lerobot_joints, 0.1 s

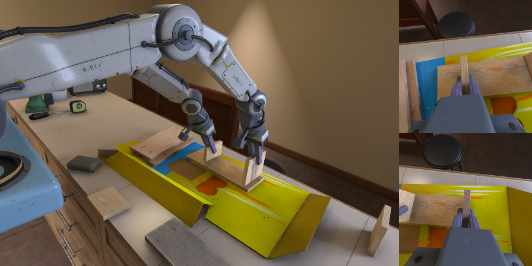R joints 8 66 63 9 27 -16, 940 -266 107, 42 1 -91, 1 -100 0, 13. L joints -26 78 47 -27 30 47, 932 -79 70, 51 0 -86, -1 -100 0, 15. Torso joints 879. Camera 290 -596 494, 68 62 -40, 70 -71 8
{"right_j1.pos": 8.5, "right_j2.pos": 65.7, "right_j3.pos": 62.8, "right_j4.pos": 8.7, "right_j5.pos": 27.2, "right_j6.pos": -16.1, "right_grip.pos": 17, "left_j1.pos": -26.5, "left_j2.pos": 77.6, "left_j3.pos": 47.1, "left_j4.pos": -26.8, "left_j5.pos": 29.8, "left_j6.pos": 46.5, "left_grip.pos": 19, "t1.pos": 879.0}

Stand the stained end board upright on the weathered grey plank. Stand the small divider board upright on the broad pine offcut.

{"right_j1.pos": 8.5, "right_j2.pos": 61.1, "right_j3.pos": 67.6, "right_j4.pos": 8.7, "right_j5.pos": 27.1, "right_j6.pos": -16.1, "right_grip.pos": 0, "left_j1.pos": -26.5, "left_j2.pos": 71.9, "left_j3.pos": 54.7, "left_j4.pos": -28.3, "left_j5.pos": 28.2, "left_j6.pos": 48.4, "left_grip.pos": 0, "t1.pos": 879.0}
